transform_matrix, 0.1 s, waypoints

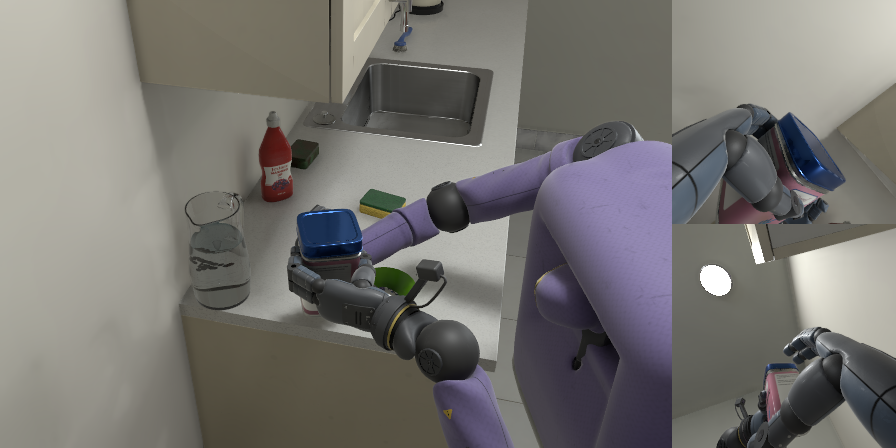R 473 -181 297, -45 81 38, 51 -12 85, 83, tips 17 -15 102, 26 96 104, 7 96 104. L 501 -55 379, 11 -99 0, -99 -11 3, 67, tips 7 0 105, 26 -82 107, 7 -83 107. Camera 551 641 929, -7 -81 -58, -100 8 0
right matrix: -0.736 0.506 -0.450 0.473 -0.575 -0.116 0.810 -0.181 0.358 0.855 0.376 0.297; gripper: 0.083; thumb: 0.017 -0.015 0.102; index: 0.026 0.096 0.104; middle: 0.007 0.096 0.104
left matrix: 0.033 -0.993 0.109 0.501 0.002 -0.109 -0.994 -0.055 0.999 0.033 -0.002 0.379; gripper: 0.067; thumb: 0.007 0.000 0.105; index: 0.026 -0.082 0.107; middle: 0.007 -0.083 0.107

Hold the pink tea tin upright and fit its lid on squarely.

right matrix: -0.608 0.647 -0.460 0.477 -0.695 -0.155 0.702 -0.167 0.383 0.747 0.544 0.290; thumb: 0.017 -0.018 0.101; index: 0.026 0.098 0.104; middle: 0.007 0.098 0.104
left matrix: 0.039 -0.993 0.111 0.510 -0.002 -0.111 -0.994 -0.042 0.999 0.039 -0.006 0.386; gripper: 0.052; thumb: 0.012 -0.034 0.103; index: 0.027 -0.056 0.104; middle: 0.007 -0.068 0.106
